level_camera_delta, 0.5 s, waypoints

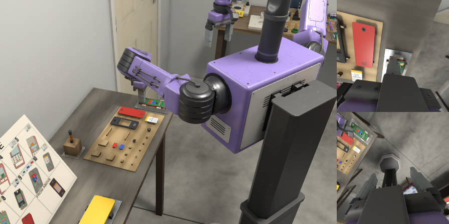R 215 605 1276, 0 100 0, 82 0 57, 94. L -99 924 1305, 0 100 0, 27 0 96, 0. Base. Camera 962, 2 61 80, 100 -3 0

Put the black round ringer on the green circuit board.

R499500502500500500500 L504457467500501500526
